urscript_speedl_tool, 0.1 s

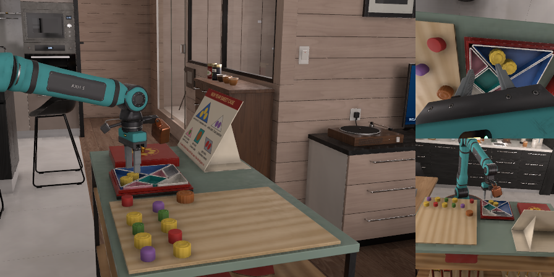R -236 422 1405, 0 100 0, -57 0 82, 47. Camera 512, 0 23 97, 100 -1 0

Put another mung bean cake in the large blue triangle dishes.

speedl(in_tool([0.069, -0.269, -0.002, 0.02, -0.01, 0.88]), a=5)
rq_move(145)
